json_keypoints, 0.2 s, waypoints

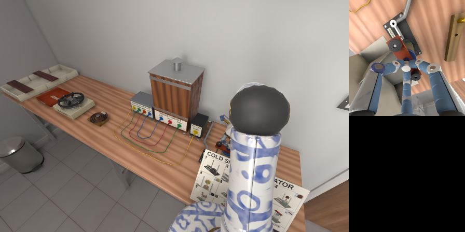R 477 -95 996, 0 0 -100, 9 -100 0, 14, tips 0 -15 146, 11 7 145, -16 9 146. Base. Camera 22 156 1609, 73 4 -69, 6 -100 0
{"arm": {"points": [477.3, -95.7, 1116.1, 475.5, -78.3, 996.1, 478.6, -112.6, 996.1], "thumb": [0.0, -14.9, 146.0], "index": [11.0, 6.8, 145.2], "middle": [-15.5, 8.7, 146.1]}, "base": [0.0, 0.0, 0.000]}

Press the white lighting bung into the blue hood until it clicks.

{"arm": {"points": [477.2, -96.1, 1114.3, 474.8, -73.1, 994.3, 478.9, -118.8, 994.3], "thumb": [-1.0, 15.0, 126.1], "index": [-21.0, -12.1, 116.3], "middle": [19.4, -14.2, 115.1]}, "base": [-0.1, 0.2, 0.001]}
